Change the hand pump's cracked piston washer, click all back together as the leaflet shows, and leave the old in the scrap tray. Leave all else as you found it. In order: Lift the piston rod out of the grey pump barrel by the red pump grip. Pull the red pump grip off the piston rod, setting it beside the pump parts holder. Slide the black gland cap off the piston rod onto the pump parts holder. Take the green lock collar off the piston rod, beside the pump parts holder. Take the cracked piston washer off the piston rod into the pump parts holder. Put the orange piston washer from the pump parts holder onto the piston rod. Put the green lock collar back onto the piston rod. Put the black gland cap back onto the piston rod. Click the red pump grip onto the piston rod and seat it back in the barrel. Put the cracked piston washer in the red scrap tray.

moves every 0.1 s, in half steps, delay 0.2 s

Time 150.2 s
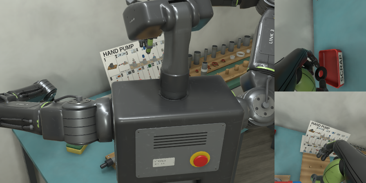C533 R508620511490599492477506597043t515518624i524575626m507575625r490540566l479540559e596570480 L404715535454588495477482404019t517477607i517431608m506456564r490458556l478458551e398641447

L504526498
L504522498
L503522496
L501514497
L502504499
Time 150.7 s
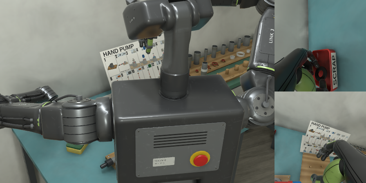C533 R508621512490599492477506597043t515518624i524575626m507575625r490540566l479540559e596570480 L404723535454588494477482404019t517477607i517431608m506456564r490458556l478458551e399643448

hold
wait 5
L502496499t499495498m500499499r500499500
hold
hold
L504494498t500496499i501506498
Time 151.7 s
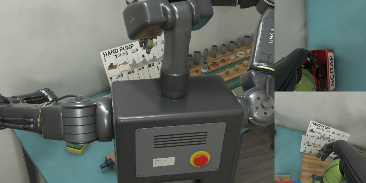C533 R508620511490599492477506597043t515518624i524575626m507575625r490540566l479540559e596570480 L404723535454588495477482404020t517477607i517431608m506455563r490457556l478458551e400644448

Lt500499499i500502499
L502494499t500501500i500499500
L501494497t500504500i500497500
L501492497t499506501i500494500
L502488499t500504500i499494500m500501504r500502503l500501503
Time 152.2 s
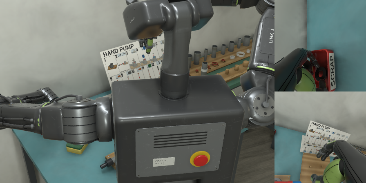C533 R508620511490599492477506597043t515518624i524575626m507575625r490540566l479540559e596570480 L404723535454588495477482404021t516479607i517430608m506455563r490457556l478458551e400643448

L504472498m500501506r500501503
L504452494t500499499i499499500m500500506r500502506l501502506
L501430479m500500506r500500504l500501504
L502418462m500501505l500500503
L501418446m500501504r500500502l500500502
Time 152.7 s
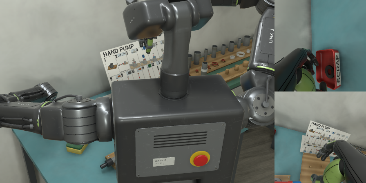C533 R508621512490599492477506597043t515518624i524575626m507575625r490540566l479540559e596570480 L404713533453588495477482404027t516482607i516424608m506455570r490459562l478460556e397639445

L500426440m500501503r500500502
L500446449r500500502
L501462466m500500501r500500502l501500501
L503480483
Lr500501501l501500501
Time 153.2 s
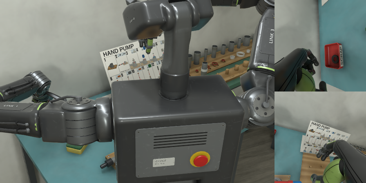C533 R508620511490599492477506597043t515518624i524575626m507575625r490540566l479540559e596570480 L403696521453588495477483404026t516482607i516425608m506457574r490459565l478460558e391632432

L502498499r500501501
hold
hold
hold
hold
